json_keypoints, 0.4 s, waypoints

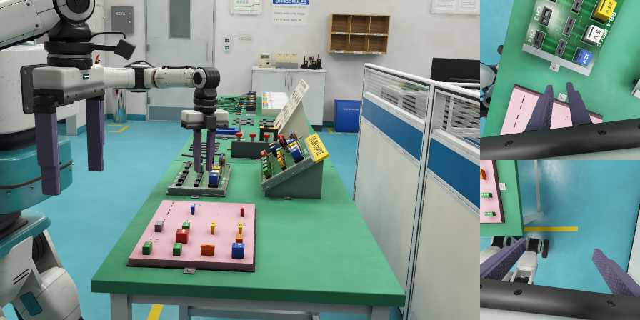R 360 -301 1061, 0 0 -100, 0 -100 0, 128. L 382 395 901, -2 0 -100, 78 62 -2, 25. Base. Camera 753 -1013 1280, -18 96 -24, 98 19 3
{"right": {"points": [359.9, -300.5, 1180.8, 359.9, -226.6, 1060.7, 359.9, -374.6, 1060.8]}, "left": {"points": [384.2, 394.7, 1020.8, 399.2, 408.7, 900.4, 363.9, 380.5, 901.2]}, "base": [0.0, 0.0, 0.000]}

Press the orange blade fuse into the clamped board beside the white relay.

{"right": {"points": [360.0, -300.8, 1180.8, 360.0, -226.7, 1060.8, 360.0, -374.7, 1060.8]}, "left": {"points": [424.7, 256.2, 1020.7, 434.1, 274.3, 900.3, 410.9, 235.5, 901.2]}}
